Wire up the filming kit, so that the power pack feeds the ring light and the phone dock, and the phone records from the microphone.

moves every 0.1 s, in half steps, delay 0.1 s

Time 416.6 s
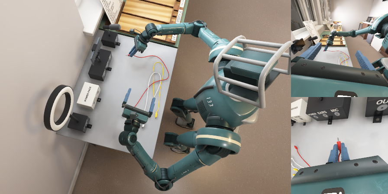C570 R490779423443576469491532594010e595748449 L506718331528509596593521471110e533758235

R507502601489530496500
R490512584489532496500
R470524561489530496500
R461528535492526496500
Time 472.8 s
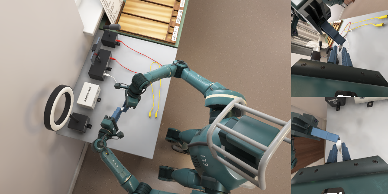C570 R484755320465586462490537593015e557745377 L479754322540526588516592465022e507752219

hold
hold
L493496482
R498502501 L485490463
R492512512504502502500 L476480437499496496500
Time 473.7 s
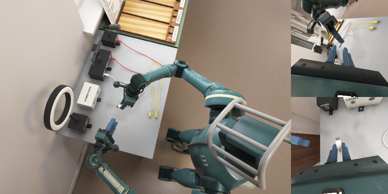C570 R478763329460588474497528596015e560747378 L473747302534526590530588463022e507752202

R456574576524522506500 L501472445491476471500
R454572573524524506500 L502472443491476471500
R451568569524524506500 L502472443490476469500
R448558554522520505500 L501472445490478469500
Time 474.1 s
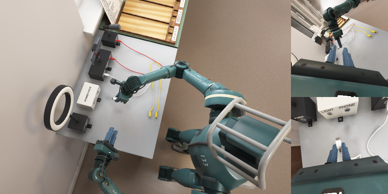C570 R470777342454589493511514598015e561748378 L473742291524526593552578465022e509752191

R450546540519516505500 L501472445490478469500
R454534526515514506500 L502474443490478472500
R463524515512512505500 L502474443490476472500
R477512506 L502472443490476469500
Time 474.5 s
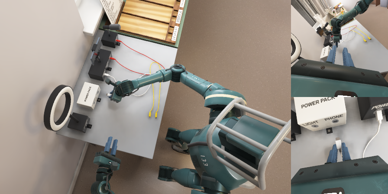C570 R459787350452587510523501597015e555750372 L473736278513530595575560471022e514747174

L502472443490476469500
L502472443490476472500
L501474445490476472500
L501474445490478469500
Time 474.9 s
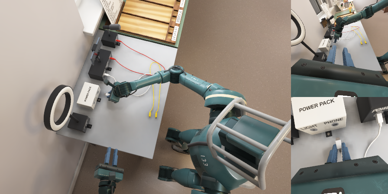C570 R458787350451586512524500597015e554750371 L474730268504535594588543480022e517742165

L502474443490478469500
L504474442490476472500
L504474442490476472500
L502474443490476469500
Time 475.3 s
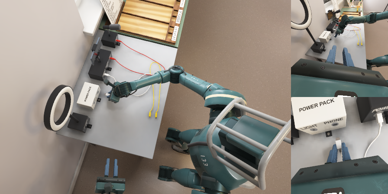C570 R458787350451586512524500597015e554750371 L474724254495542590598519496022e524732154

L502476446490478472500
L501480452491480476500
L502484462493484480500
L502492477
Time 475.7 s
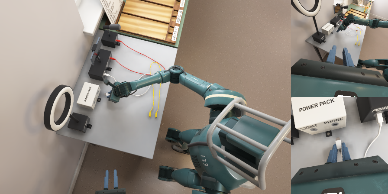C570 R458787350451586512524500597015e554750371 L474720245491549587600503509022e527727150

hold
L500500500500500500500
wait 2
R488500502
R477500506
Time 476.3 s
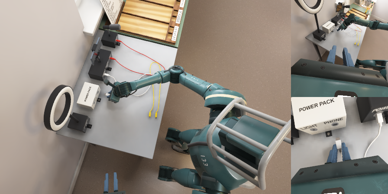C570 R458787350451587512524500597015e554750371 L474719243491550586599500511022e528726148

R471500509
R472500507501502502500
R474498506
R480498504
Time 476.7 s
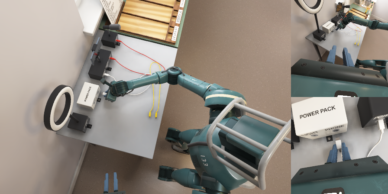C570 R452787352451586512525500597015e550749367 L474719243491550586599500511022e528726148

R490498503
R496500501
hold
R500500500
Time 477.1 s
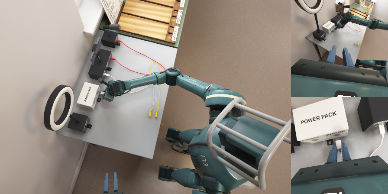C570 R450787352451586512525500597015e549748367 L475719243491550586599500511022e528726148

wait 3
R494500499
R488500502
R486498502
R487500503
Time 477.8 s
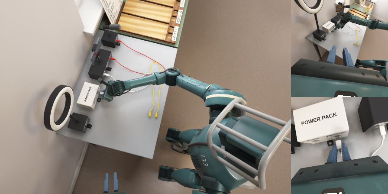C570 R448787353451586512525500597015e547747366 L474719243491550586599500511022e528726148

R485502504
R481500505501500502500
R477500506501500504500
R472500507502500506500
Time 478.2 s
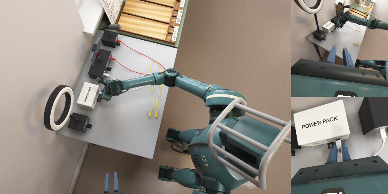C570 R446787353451586513525500597015e545747364 L475719243491550586599500511022e528726148

R478500505502500506500
R478500508
L494504502499500498500
hold
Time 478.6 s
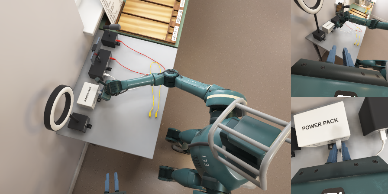C570 R446787353451586513525499597015e545746363 L475719243490550586599500511022e528726149

L496502501
R480500507
R485500504499500506500
R491500502
R498500501500500503500 L496502501
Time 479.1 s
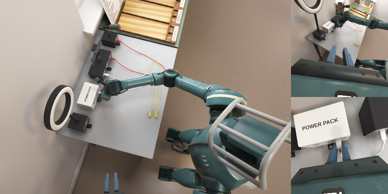C570 R446787353451586512525500597015e545746364 L475719243491550586599500511022e528726149

R504502499500500500500
hold
hold
hold
